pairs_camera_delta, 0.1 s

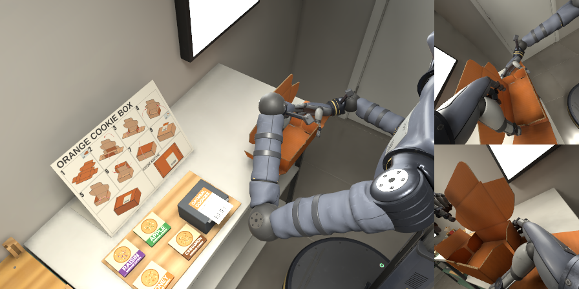R 309 -71 1447, -59 77 -24, -80 -53 27, 96, tips 16 -27 115, 21 123 112, 4 122 114, -12 119 114, -27 116 93. L 214 -51 1258, 2 63 78, -45 70 -55, 60, tips 15 4 125, 15 -99 126, 6 -43 75, -10 -40 66, -21 -39 60. Base. Camera 1962, -2 -63 -78

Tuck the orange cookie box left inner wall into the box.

R: position x=-1 y=+4 z=+5 rotation rx=-2.2 ry=-0.3 rz=-0.6 thumb thumb_x=+0 thumb_y=+0 thumb_z=+0 index index_x=+0 index_y=-3 index_z=+2 middle middle_x=+0 middle_y=+0 middle_z=+0 ring ring_x=+0 ring_y=-2 ring_z=+1 little little_x=-1 little_y=-1 little_z=+1 | L: position x=-1 y=-1 z=+2 rotation rx=-0.3 ry=+0.1 rz=-0.1 grip=+1 thumb thumb_x=+0 thumb_y=+1 thumb_z=+0 index index_x=+0 index_y=+0 index_z=+0 middle middle_x=+0 middle_y=+0 middle_z=+0 ring ring_x=+0 ring_y=+0 ring_z=-1 little little_x=+0 little_y=+1 little_z=+0 | base forward=+0 left=+0 turn_left=+0.0
